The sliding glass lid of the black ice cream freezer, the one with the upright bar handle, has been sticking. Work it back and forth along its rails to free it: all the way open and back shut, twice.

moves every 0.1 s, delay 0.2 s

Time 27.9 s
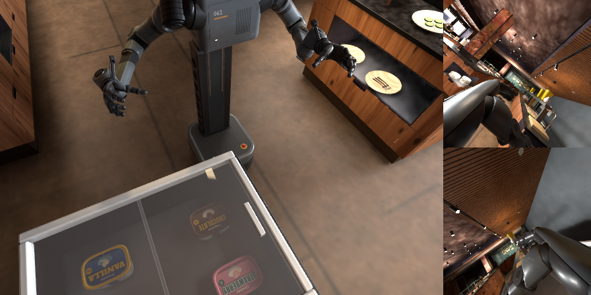C556 R430647405593500463466460415096t517487622i529606624m506607625r482607621e408672528 L601643438458506410413524543096t517513622i529394624m506393625r482393621e601680573

hold
R503501498501501501500t500506502i499494501m500494500r501494500
R508502495501502502500t500511502i499489501m500488500r501488500
R516503489502505505500t500511501i499489501m500488500r501488500
R526504483504508507500t500512500i499488500m500488500r501489500
R535506476506511509500t500510500i499488500m500488500r501488500
R541507471507513511500t500511500i499489500m500488500r501488500
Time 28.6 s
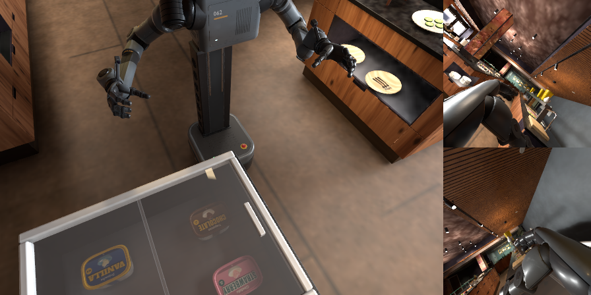C556 R433648402591505460464461415083t517497624i528596625m506597625r483596621e407672527 L601643438458506410413524543096t517513622i529394624m506393625r482393621e601680573

R546507469507514511500t500505500i500499500m500499500r501494500
R549507467507515511500t500515499i500494500m500497500r500495500
R551507466507515511500t500503500i500497500m500497500e468465434
R551508466508515511500i500499500m500498500e475459418
R547508468507514511500t501511499i499492499m500494499e490464414
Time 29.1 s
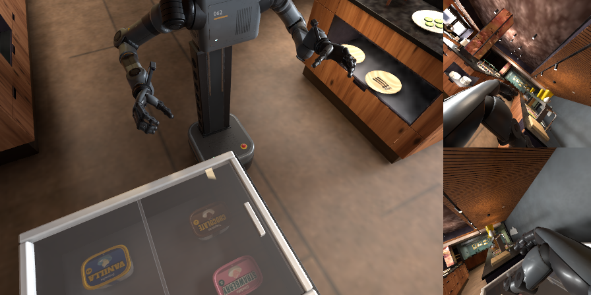C556 R455653386577526442453464420059t517510624i527585625m506586625r484583621e398666513 L601643438458506410413524542096t517513622i529394624m506393625r482393621e601680573

R540508473506512510500t500499500i500499500m500498500e503468421
R534506475505511509500e514481431
R532505475505512509500e529511440
R534507474505512509500i500502500e545540449
R539509473506511508500e556543452
